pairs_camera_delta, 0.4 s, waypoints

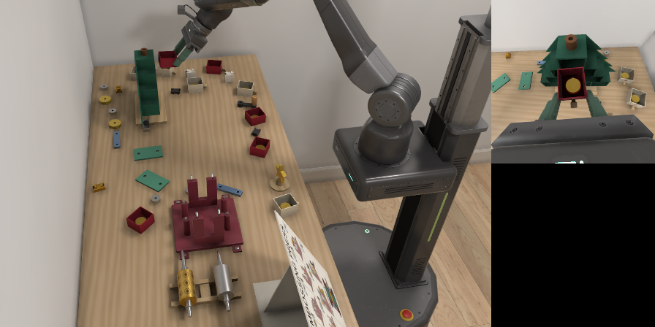R -231 -349 1725, -65 67 37, -26 -64 72, 49. Base. Camera 1097, 2 -74 -67

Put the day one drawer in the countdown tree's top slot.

position x=-10 y=+0 z=-3 rotation rx=+0.1 ry=+0.2 rz=-0.2 grip=-4 | base forward=+0 left=+0 turn_left=+0.0
